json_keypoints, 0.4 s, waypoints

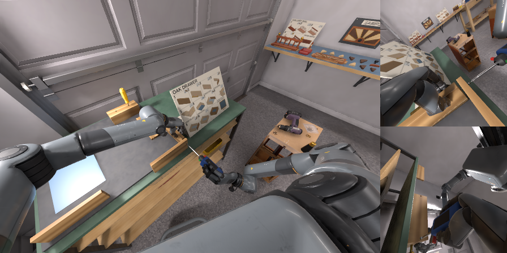R 343 -196 38, 90 42 8, -39 74 55, 36, tips 12 19 122, 26 69 125, 6 74 125, -14 64 120. L 554 -109 77, -4 -5 -100, -34 94 -4, 11, tips 17 -33 123, 25 -61 124, 6 -60 124, -14 -59 121. Base. Camera 123 -26 634, 62 -22 -75, -33 -94 0
{"right": {"points": [235.0, -246.3, 27.9, 354.4, -216.5, 22.5, 332.4, -175.2, 53.0], "thumb": [12.0, 19.3, 122.3], "index": [25.5, 69.0, 124.6], "middle": [5.6, 74.5, 124.8], "ring": [-14.1, 64.0, 120.4]}, "left": {"points": [558.5, -102.8, 196.7, 548.3, -94.8, 76.3, 558.9, -124.0, 77.5], "thumb": [16.9, -32.8, 123.0], "index": [24.8, -60.8, 124.3], "middle": [5.6, -59.9, 124.2], "ring": [-13.6, -58.9, 121.4]}, "base": [0.0, 0.0, 0.000]}

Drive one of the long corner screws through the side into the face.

{"right": {"points": [239.9, -243.6, 28.3, 356.4, -208.4, 26.8, 340.6, -178.4, 48.9], "thumb": [20.4, 64.3, 104.4], "index": [23.7, 42.7, 114.6], "middle": [5.6, 58.8, 119.6], "ring": [-14.1, 60.9, 119.4]}, "left": {"points": [558.4, -102.0, 192.6, 549.7, -98.9, 72.5, 556.6, -117.7, 73.2], "thumb": [24.0, -74.9, 99.9], "index": [22.8, -35.0, 111.9], "middle": [5.6, -43.1, 115.4], "ring": [-12.7, -49.3, 117.6]}}
